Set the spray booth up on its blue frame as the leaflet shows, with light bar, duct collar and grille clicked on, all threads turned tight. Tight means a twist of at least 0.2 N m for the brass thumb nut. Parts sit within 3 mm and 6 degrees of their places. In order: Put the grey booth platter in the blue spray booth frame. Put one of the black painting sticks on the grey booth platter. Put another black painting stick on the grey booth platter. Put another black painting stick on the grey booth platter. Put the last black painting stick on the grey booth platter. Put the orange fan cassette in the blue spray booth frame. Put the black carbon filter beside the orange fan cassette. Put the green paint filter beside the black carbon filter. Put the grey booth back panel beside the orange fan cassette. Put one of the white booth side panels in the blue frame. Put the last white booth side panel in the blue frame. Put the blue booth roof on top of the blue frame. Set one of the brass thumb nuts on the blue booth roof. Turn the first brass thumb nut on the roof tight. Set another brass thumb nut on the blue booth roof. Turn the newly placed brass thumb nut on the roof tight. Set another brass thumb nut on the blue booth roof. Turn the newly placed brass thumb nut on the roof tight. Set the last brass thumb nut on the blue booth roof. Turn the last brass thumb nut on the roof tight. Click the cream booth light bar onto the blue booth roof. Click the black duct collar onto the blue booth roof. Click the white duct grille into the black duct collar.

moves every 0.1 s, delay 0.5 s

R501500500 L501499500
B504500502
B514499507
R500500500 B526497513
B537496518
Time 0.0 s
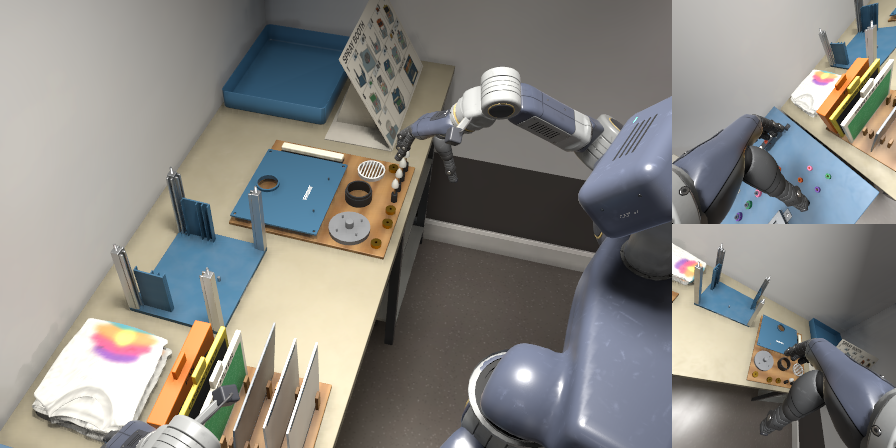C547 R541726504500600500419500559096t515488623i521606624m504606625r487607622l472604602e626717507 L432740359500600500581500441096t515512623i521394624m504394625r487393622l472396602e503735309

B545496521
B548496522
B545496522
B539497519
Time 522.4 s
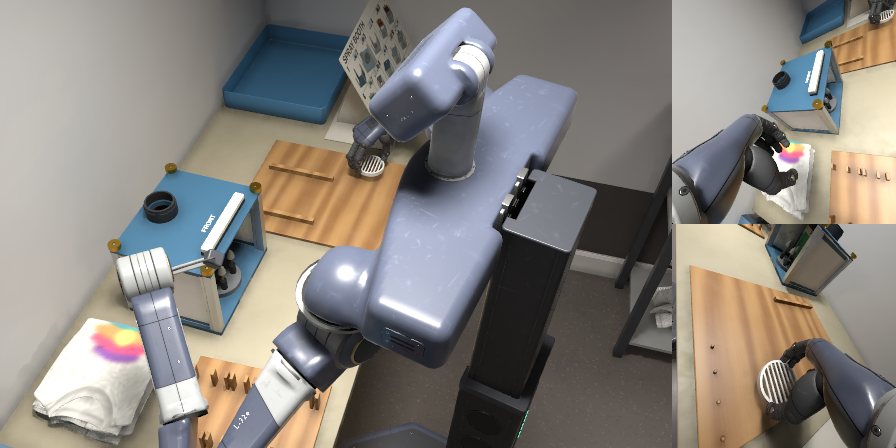C547 R520797592501600500412500453063t515508624i524586625m507586625r490542557l478542551e568743537 L423741434500600500537500407034t515478624i521429625m504429625r488428621l473427609e450725342

R465471473
R465472473
R464473473500501500500
R464474473e486496507
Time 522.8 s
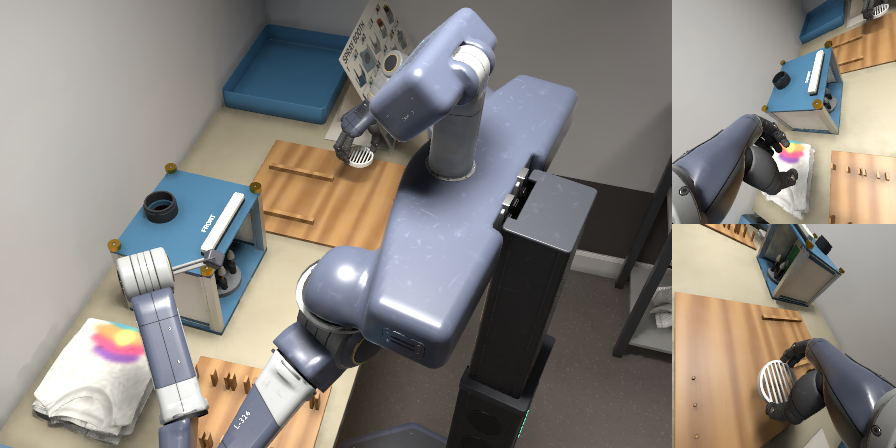C547 R509785584500600500411500454063t515508624i524586625m507586625r490543556l478542550e567745535 L423741434500600500537500407034t515478624i521429625m504429625r488428621l473427609e450725342

R463475472e484494508
R463478471e480494507
R462479472e478493507
R461481472e476492507
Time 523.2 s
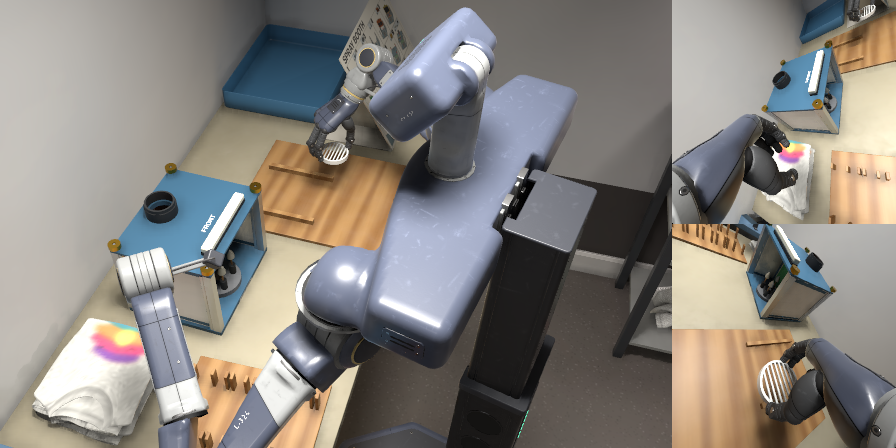C547 R493772572500600500411500454063t515508624i524586625m507586625r490543556l478542550e561746535 L423741434500600500537500407034t515478624i521429625m504429625r488428621l473427609e450725342

R461482470e474492506
R461483470500501501500e472491505
R461485470e470490504
R460486470e468488503
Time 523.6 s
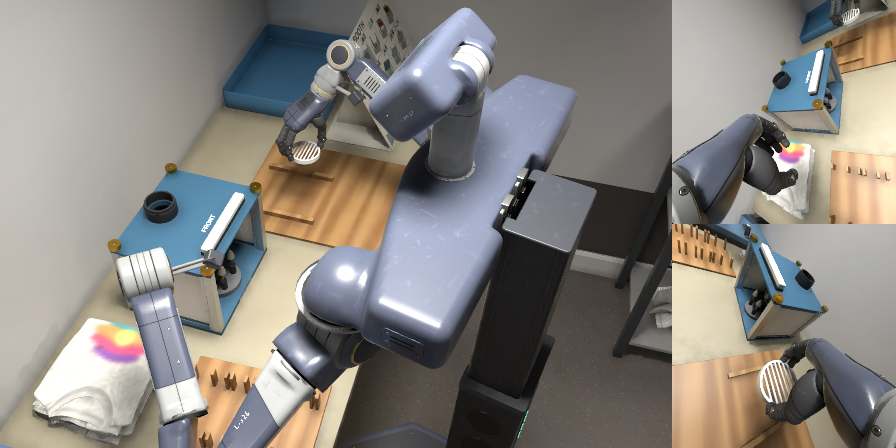C547 R476762560501600500411501454063t515508624i524586625m507586625r490543556l478542550e553743539 L423741434500600500537500407034t515478624i521429625m504429625r488428621l473427609e450725342

R460486470500501500500
R461486470
R461486470
R460486470
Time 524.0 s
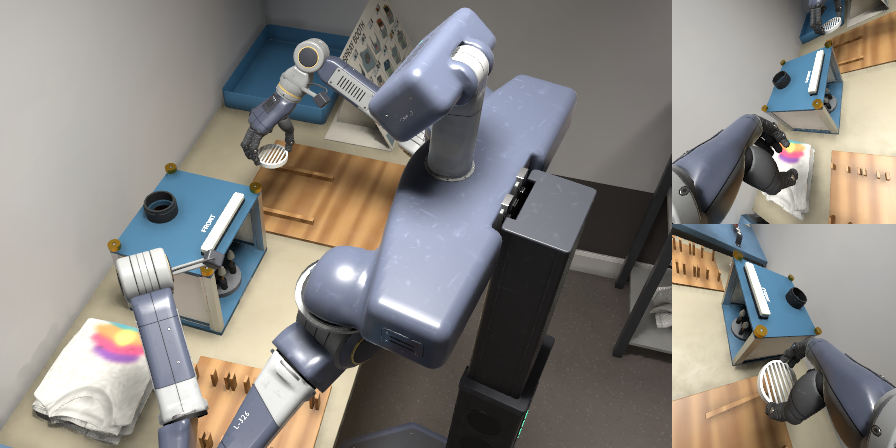C547 R457754547500600500411500455063t515508624i524586625m507586625r490543556l478542550e541739541 L423741434500600500537500407034t515478624i521429625m504429625r488428621l473427609e450725342

R460486470
R461486471500501501500e465479491
R461486471e466478489
R464487472
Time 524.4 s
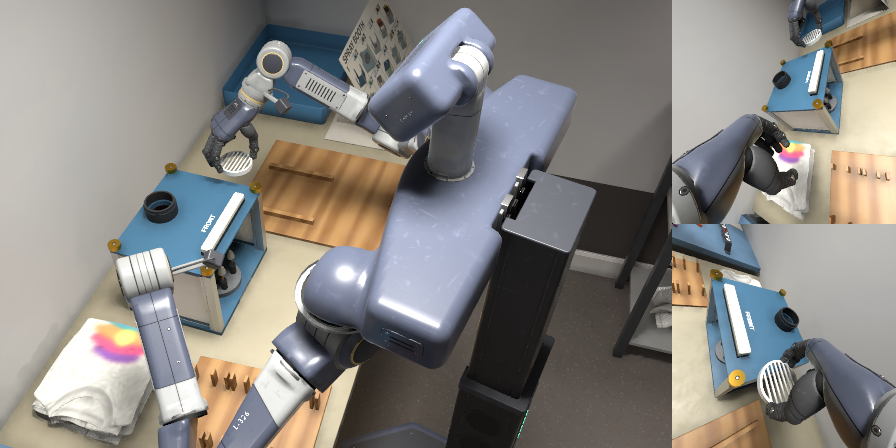C547 R439749534501600500410501456063t515508624i524586625m507586625r490543556l478542550e526733541 L423741434500600500537500407034t515478624i521429625m504429625r488428621l473427609e450725342

R468489475
R475494482
R484502488
R493513494
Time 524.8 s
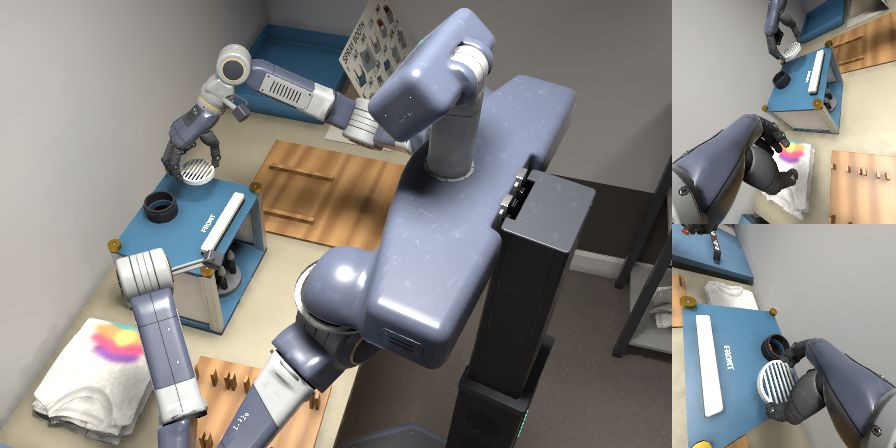C547 R421743521501600500410501456063t515508624i524586625m507586625r490543556l478542550e510724537 L423741434500600500537500407034t515478624i521429625m504429625r488428621l473427609e450725342

R499520498
R502519500
R502513501
R502508501
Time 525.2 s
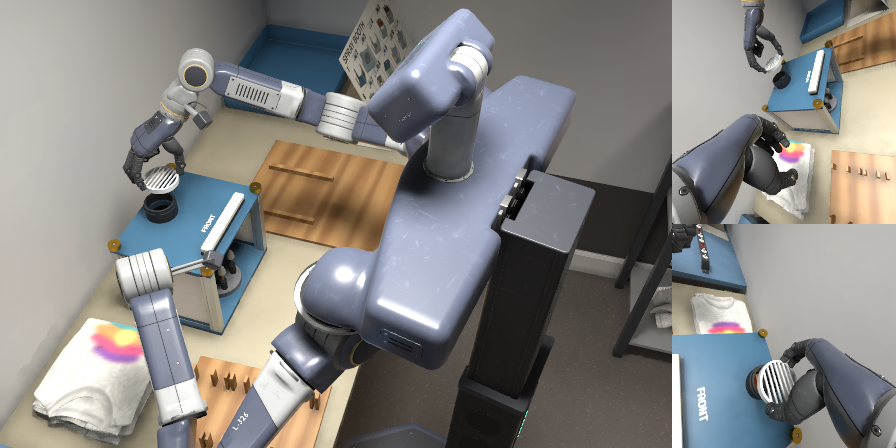C547 R407740512501600500410501456063t515508624i524586625m507586625r490543556l478542550e499718530 L423741433500600500537500407034t515478624i521429625m504429625r488428621l473427609e450725342

R502504500
R501501500
R501500500
hold
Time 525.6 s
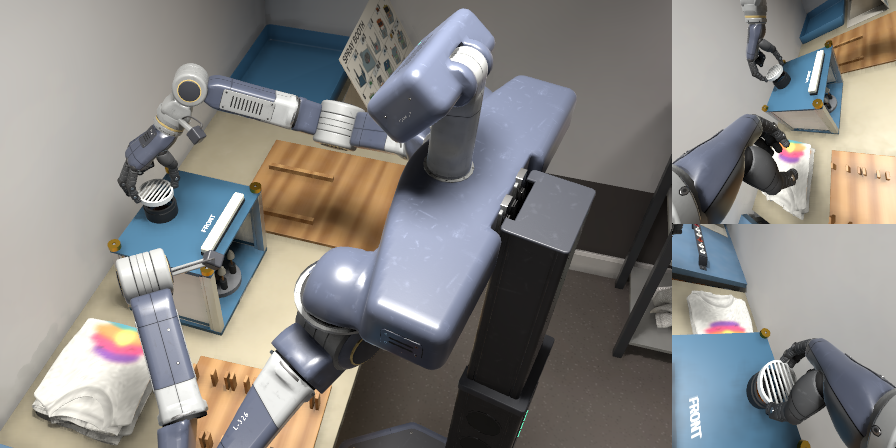C547 R406747511500600500410500457063t515508624i524586625m507586625r490543556l478542550e500722529 L423741434500600500537500407034t515478624i521429625m504429625r488428621l473427609e450725342

hold
hold
hold
hold
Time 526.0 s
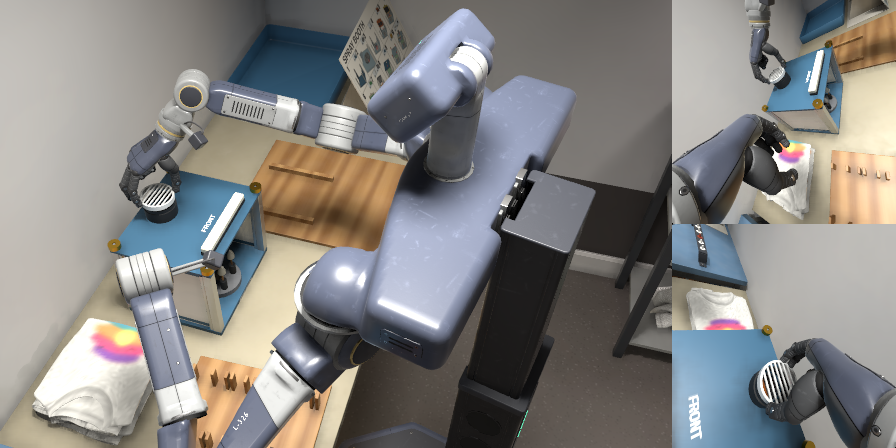C547 R406749511500600500410500456063t515508624i524586625m507586625r490543556l478542550e501723529 L423741433500600500537500407034t515478624i521429625m504429625r488428621l473427609e450725342

hold
hold
R503499501t503533494
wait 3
R502500500499499500500
R503501501499497499500
R503502501499497499500
R502502500
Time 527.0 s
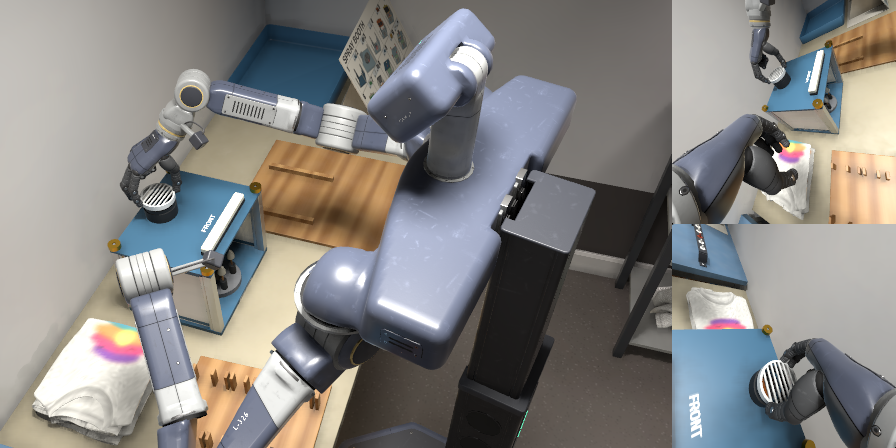C547 R406749511500600500410500457063t516508624i524587625m507586625r490543556l478542550e501723529 L423741433500600500537500407034t515478624i521429625m504429625r488428621l473427609e450725342

R502502500
hold
R502500500
R502500499
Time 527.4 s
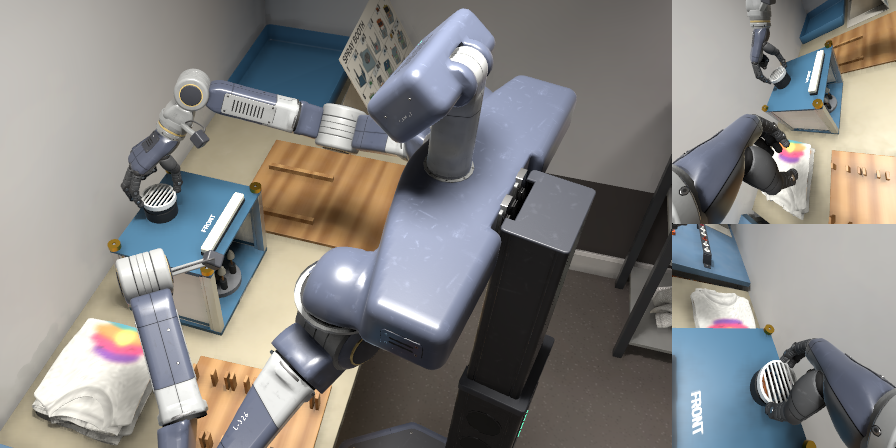C547 R406750511501600499411500454063t516508624i524587625m507586625r490543556l478542550e501723529 L423741433500600500537500407034t515478624i521429625m504429625r488428621l473427609e450725342

R502501500
R502501502
R501500502
R500501501
R500501500
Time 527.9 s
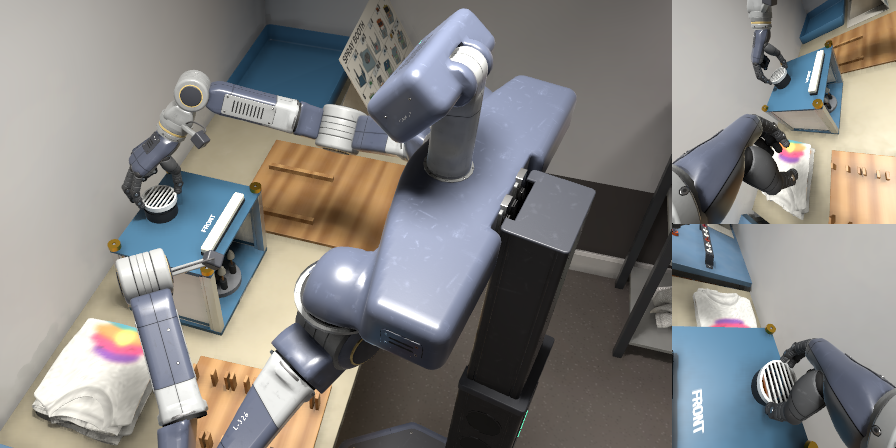C547 R407750511501600499411500454063t516508624i524587625m507586625r490543556l478542550e501724529 L423741433500600500537500407034t515478624i521429625m504429625r488428621l473427609e450725342

R501501499
hold
R503502499
R503501500t501533494
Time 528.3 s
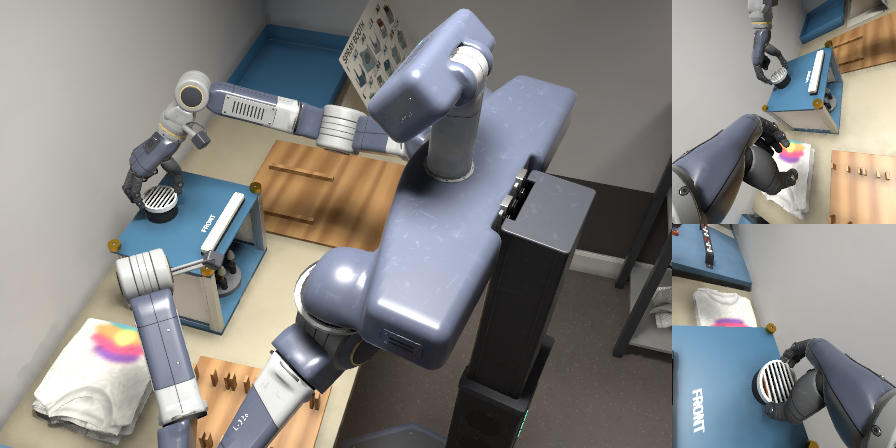C547 R407751511501600499411500454063t516508624i524587625m507586625r490543556l478542550e501724529 L423741433500600500537500407034t515478624i521429625m504429625r488428621l473427609e450725342

R503500501
R502500501
hold
R501500500
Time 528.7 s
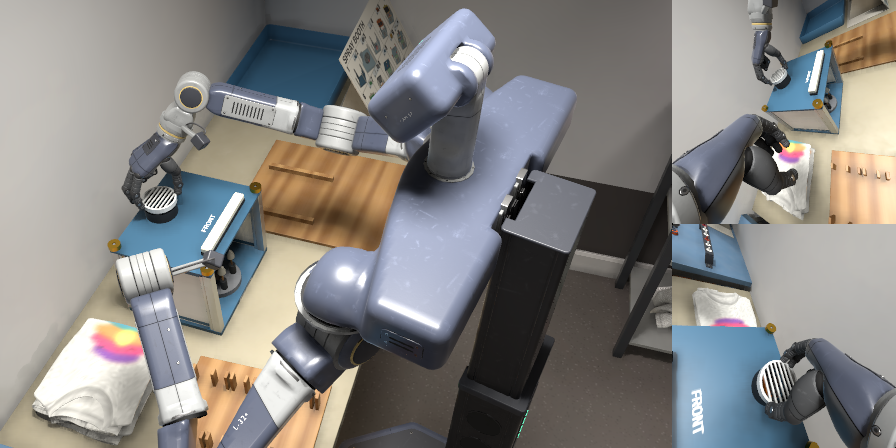C547 R406752511501600498411500454063t516508624i524587625m506586625r490543556l478542550e501724529 L423741434500600500537500407034t515478624i521429625m504429625r488428621l473427609e450725342

R502501500
hold
hold
hold
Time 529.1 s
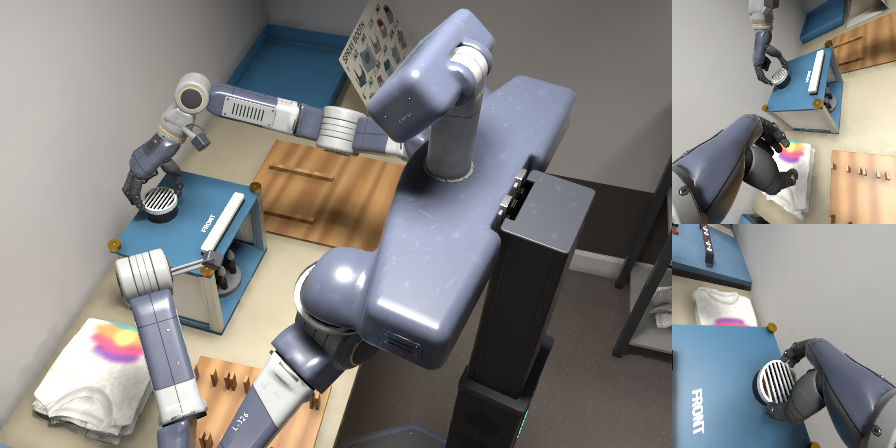C547 R406752511501600499411500454063t516508624i524587625m506586625r490543556l478542550e501724529 L423741433500600500537500407034t515478624i521429625m504429625r488428621l473427609e450725342

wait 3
R502502501
R502505501
R502507501
R502510501e501500501
R502512501e501502500
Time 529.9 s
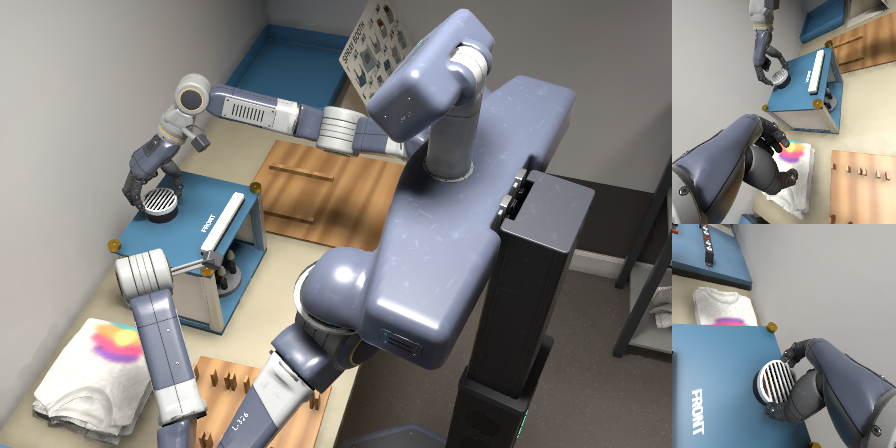C547 R406752511501600499411500454063t516509624i524587625m506586625r490543556l478542550e501725529 L423741433500600500537500407034t515478624i521429625m504429625r488428621l473427609e450725342

R502514501e501505498
R502514501
hold
R502509501
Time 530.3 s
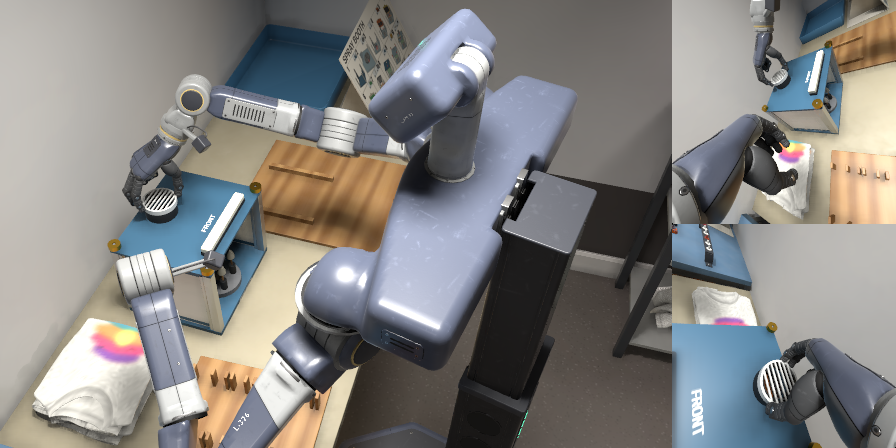C547 R406753511500600498411499454063t516508624i524587625m506586625r490543556l478542550e502724529 L423741433500600500537500407034t515478624i521429625m504429625r488428621l473427609e450725342

R503504501
R503500501
R503497501
R503496501
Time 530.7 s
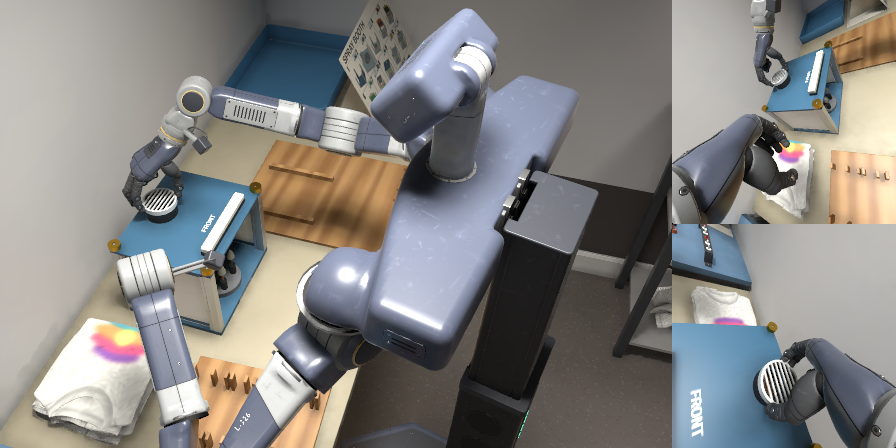C547 R406753511500600498411499454062t515508624i524586625m506586625r490543556l478542550e502725529 L423741433500600500537500407034t515478624i521429625m504429625r488428621l473427609e450725342

R503495501
hold
hold
hold
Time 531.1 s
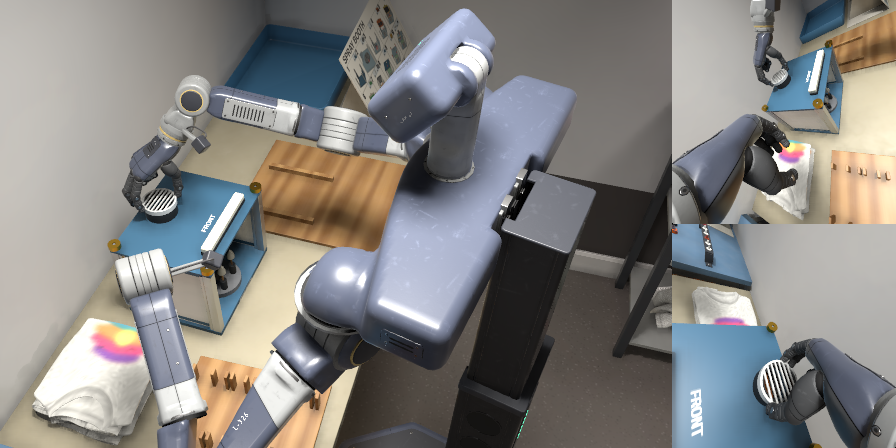C547 R406753511501600498411500454063t515508624i524586625m506586625r490543556l478542550e501725529 L423741433500600500537500407034t515478624i521429625m504429625r488428621l473427609e450725342

hold
R502497500
hold
R503497501
hold
hold
R502499500500500500500
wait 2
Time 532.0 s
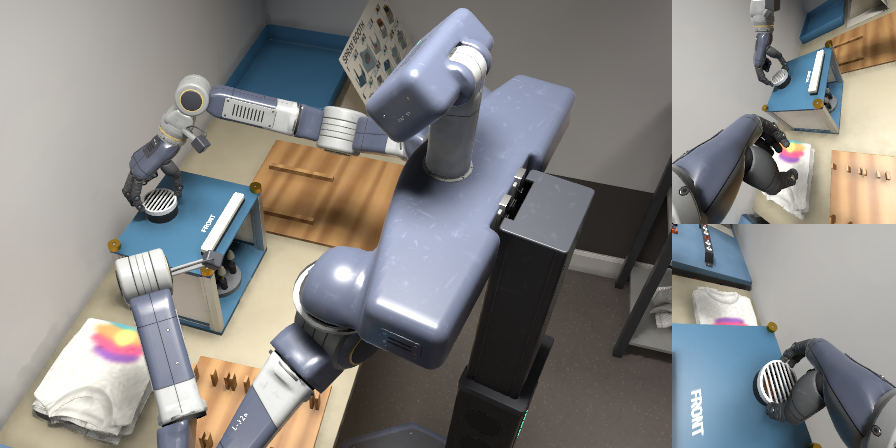C547 R406753511501600498411500454063t515509624i524587625m506586625r490543556l478542550e502725529 L423741433500600500537500407034t515478624i521429625m504429625r488428621l473427609e450725342

hold
R502499500500500500500
hold
hold
hold
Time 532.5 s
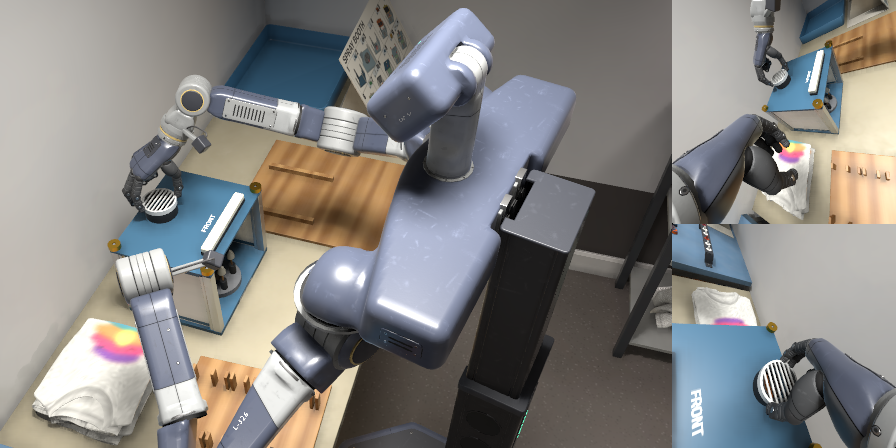C547 R406753511500600498411499454063t515508624i524587625m506586625r490543556l478542550e502725529 L423741433500600500537500407034t515478624i521429625m504429625r488428621l473427609e450725342

R502499500500500500500
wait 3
Rt501527496i499486499m500487498
Rt500510500i500495500m500495500
Rt500499500i500501500m500501500
Rt500498500i500502500m500502500
Rt500497500i500503500m500503500
Rt500497500i500504500m500504500
Rt500491500i500509500m500509500r500499502l500499501
Rt500493500i500505500m500506500r500498506l501498505
Rt500496500i500501500m500502500r500498504l501497505
Rr500498506l501498505
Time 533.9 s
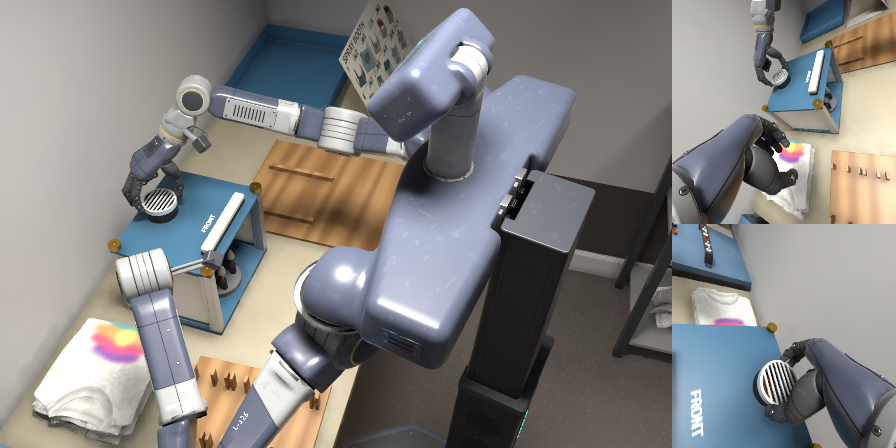C547 R406753511500600498411499454068t515505624i524589625m506589625r490543556l478542550e502725529 L423741433500600500537500407034t515478624i521429625m504429625r488428621l473427609e450725342

Rt500501500r500499505l500500503
Rl500500503
Rr500500502
Rr500500501l500500502
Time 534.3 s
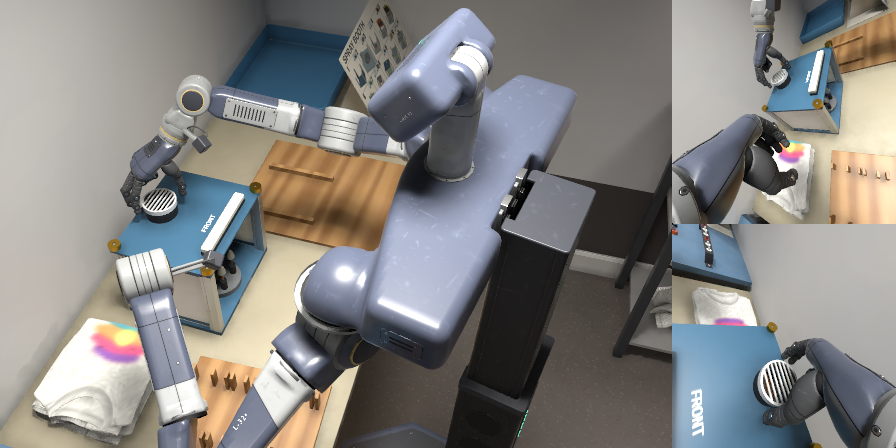C547 R406753511500600498411499454083t515498624i524595626m506596625r490541560l479540555e502725529 L423741433500600500537500407034t515478624i521429625m504429625r488428621l473427609e450725342

hold
R501499500
R502492500501500499500
R502483501
R502475501
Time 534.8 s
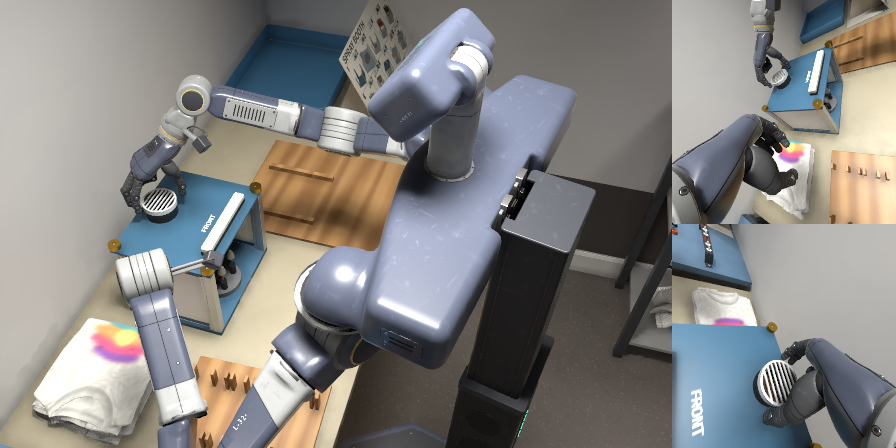C547 R406753511500600498411499454081t515499624i524595626m506595625r490540566l478539559e502725529 L423741433500600500537500407034t515478624i521429625m504429625r488428621l473427609e450725342

R503472501
R508477505
R515487511
R523495519500499500500
R531498526
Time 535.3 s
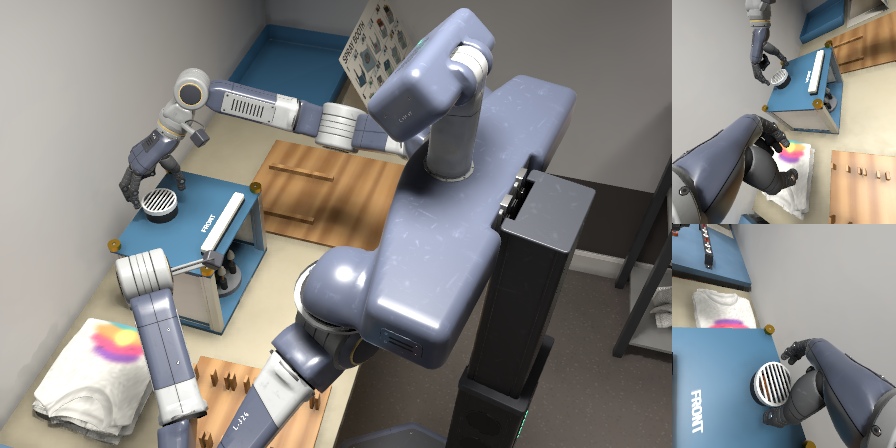C547 R406747511501600499411501454081t515499624i524595626m506595625r490540566l478539560e500721530 L423741433500600500537500407034t515478624i521429625m504429625r488428621l473427609e450725342

R536499531500499500500e527509518
R539500532e529508518
R539500532500499500500
R539501532500498500500
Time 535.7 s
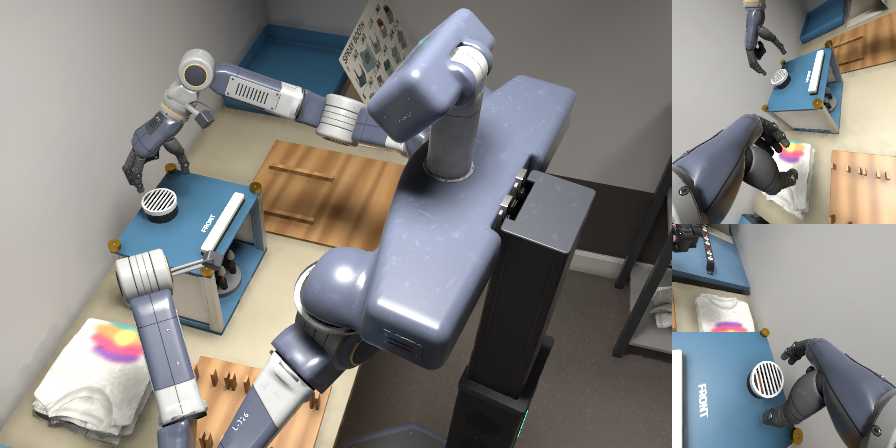C547 R412740516501600499412500453081t515499624i524595626m506595625r490540566l478539560e504721533 L423741433500600500537500407034t515478624i521429625m504429625r488428621l473427609e450725342

R539500533
R539500533500499499500
R539500532500498499500
R538500532e526501508
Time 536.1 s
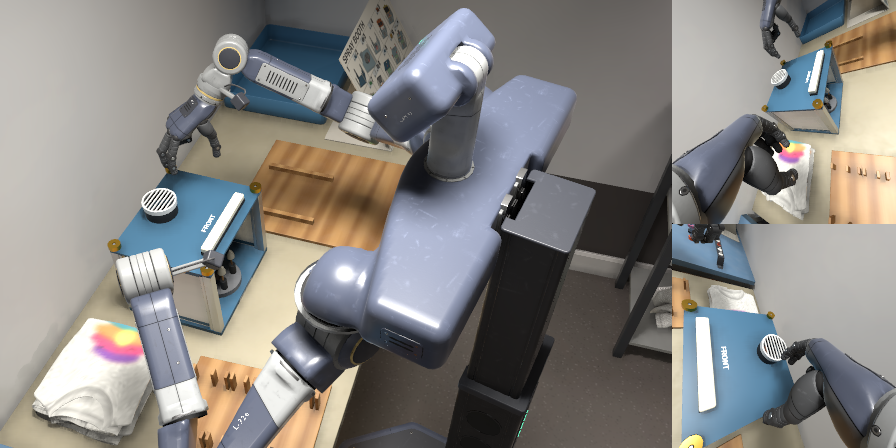C547 R428740530500600499412500452081t515499624i524595626m506595625r490540566l478539560e517726541 L423741434500600500537500407034t515478624i521429625m504429625r488428621l473427609e450725342

R537500531500499500500e526500508
R536500530501499500500
R530500525
R523500519500499500500
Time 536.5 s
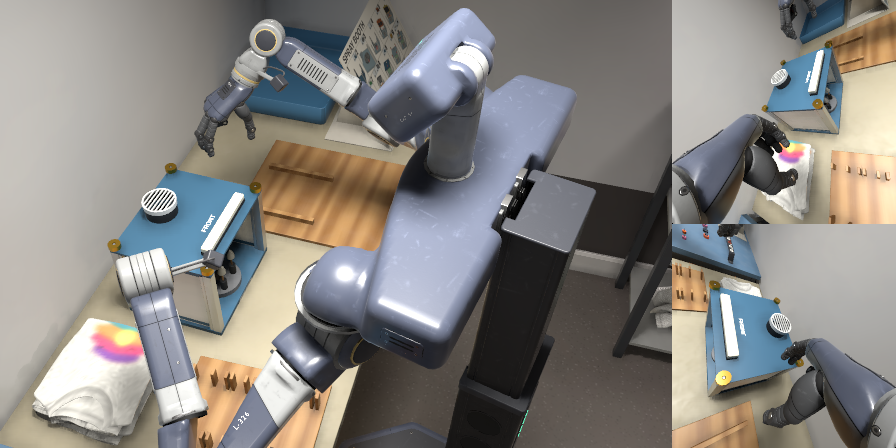C547 R446740544501600499414500450081t515499624i524595626m506595625r490540566l478539560e529729544 L423741434500600500537500407034t515478624i521429625m504429625r488428621l473427609e450725342

R516500512
R510499507
R507499504
R505499503
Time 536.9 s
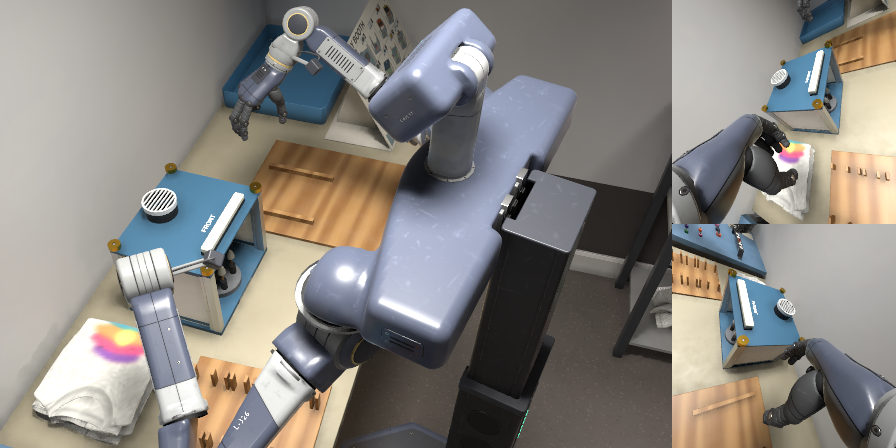C547 R461741557500600500414500449081t515499624i524595626m506595625r490540566l478539560e540730547 L423741434500600500537500407034t515478624i521429625m504429625r488428621l473427609e450725342

hold
hold
hold
hold
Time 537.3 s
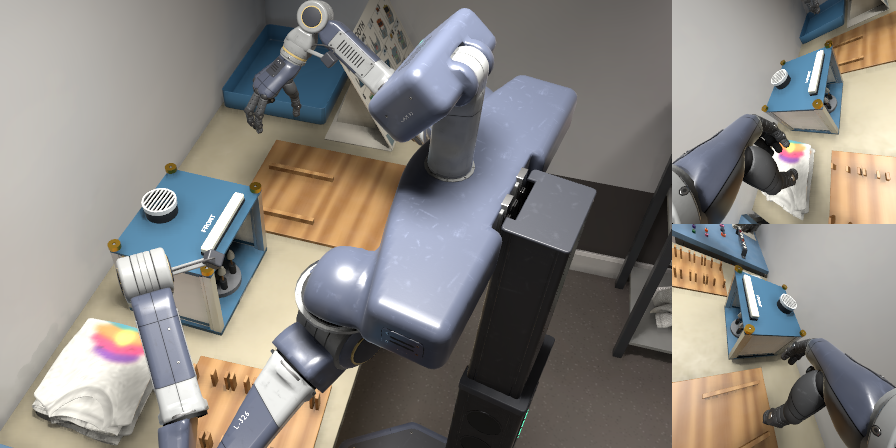C547 R466741562500600500415500448081t515499624i524595626m506595625r490540566l478539560e543730547 L423741434500600500537500407034t515478624i521429625m504429625r488428621l473427609e450725342

hold
R500500498
hold
hold
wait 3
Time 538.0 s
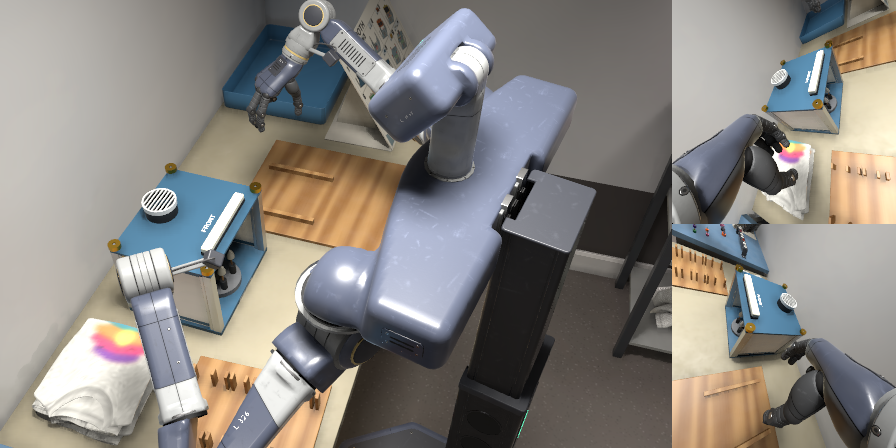C547 R466741562500600500415500448081t515499624i524595626m506595625r490540566l478539560e543730547 L423741434500600500537500407034t515478624i521429625m504429625r488428621l473427609e450725342

hold
hold
hold
hold
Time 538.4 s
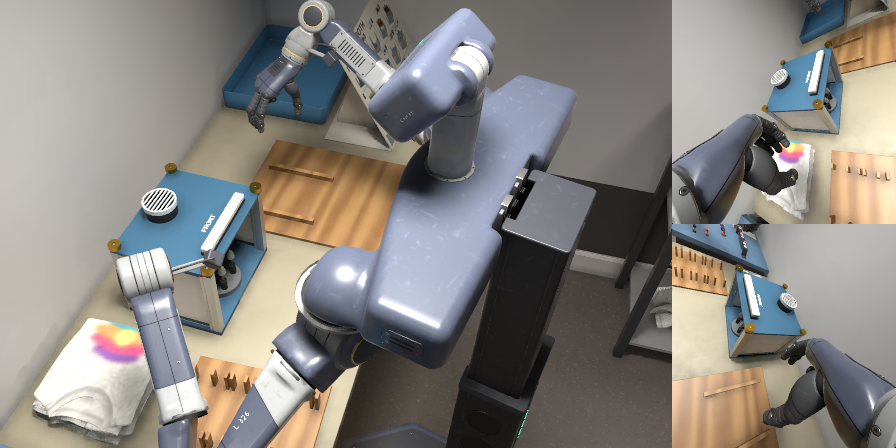C547 R466741562500600500415500448081t515499624i524595626m506595625r490540566l478539560e543730547 L423741434500600500537500407034t515478624i521429625m504429625r488428621l473427609e450725342

hold
hold
hold
hold
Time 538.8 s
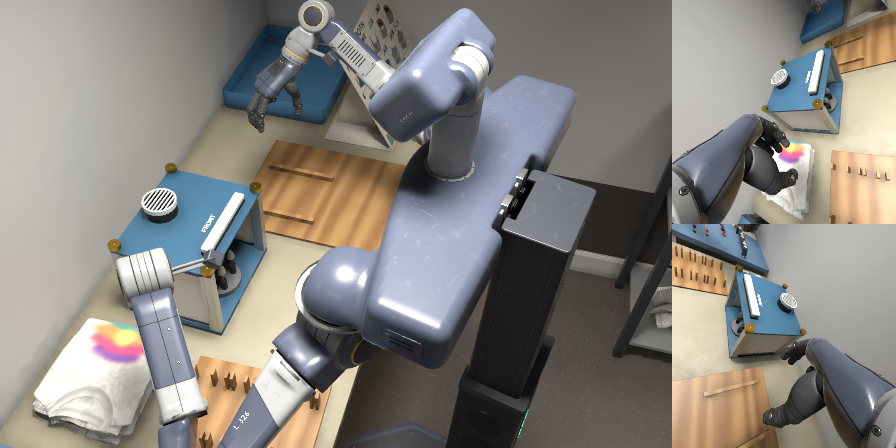C547 R466741562500600500415500448081t515499624i524595626m506595625r490540566l478539560e543730547 L423741434500600500537500407034t515478624i521429625m504429625r488428621l473427609e450725342

done
